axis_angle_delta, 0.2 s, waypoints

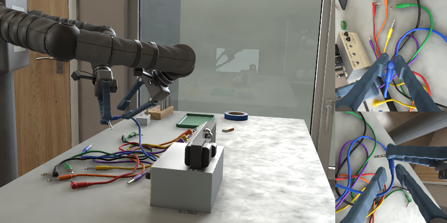R 484 -285 150, -65 36 -67, -37 61 70, 19. L 426 -278 125, 9 -71 -70, -20 68 -71, 12. Camera 477 -1558 388, 11 98 -18, 99 -11 2

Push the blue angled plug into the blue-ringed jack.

right position: 0.1 -1.8 0.7; rotation: 0.07 -0.38 0.92 8.1
left position: 0.0 0.0 0.0; gripper: 0.0
